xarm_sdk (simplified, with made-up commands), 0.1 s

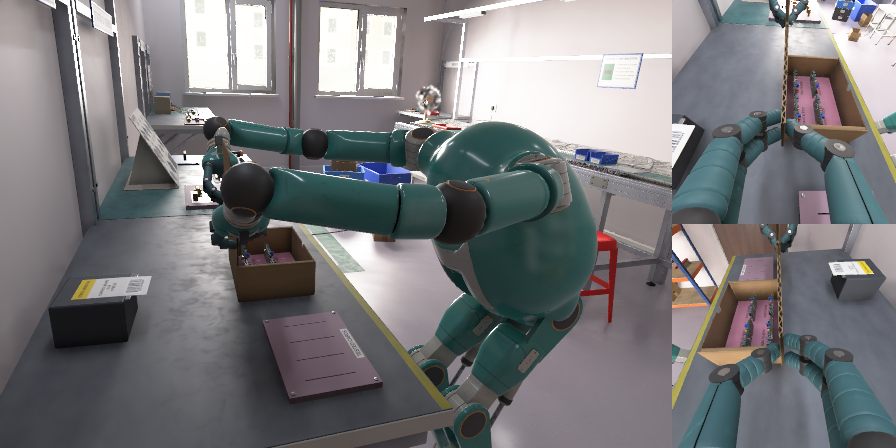R 659 -158 148, 2 82 -57, 100 -3 0, 0, tips 0 -11 146, 12 7 147, -12 6 147. L 666 148 150, -3 -81 -58, -100 3 0, 0, tips 0 7 145, 12 -8 146, -12 -8 147. Base. Camera 758 954 440, -31 -90 -31, -95 32 4
right.set_servo_cartesian([659.4, -158.3, 147.6, 179.6, -55.4, 88.8])
right.set_gripper_position(2)
right.move_thumb(0.0, -10.8, 145.6)
right.move_index(11.5, 6.8, 146.7)
right.move_middle(-11.5, 6.5, 146.5)
left.set_servo_cartesian([665.7, 148.0, 149.9, 179.7, -54.5, -91.5])
left.set_gripper_position(0)
left.move_thumb(0.0, 7.2, 145.5)
left.move_index(11.5, -8.4, 146.5)
left.move_middle(-11.5, -7.7, 147.1)
base.move(0.0, 0.0, 0.0)

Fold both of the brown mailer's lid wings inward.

right.set_servo_cartesian([659.4, -158.1, 147.5, 179.6, -55.4, 88.0])
right.set_gripper_position(1)
right.move_thumb(0.0, 1.3, 140.1)
right.move_index(11.5, 0.8, 143.2)
right.move_middle(-11.5, 1.0, 143.1)
left.set_servo_cartesian([665.9, 148.2, 150.1, 179.7, -54.5, -90.8])
left.move_thumb(0.0, -3.7, 140.5)
left.move_index(11.5, -0.8, 143.6)
left.move_middle(-11.5, 2.2, 143.3)
base.move(0.2, -0.1, 0.0)
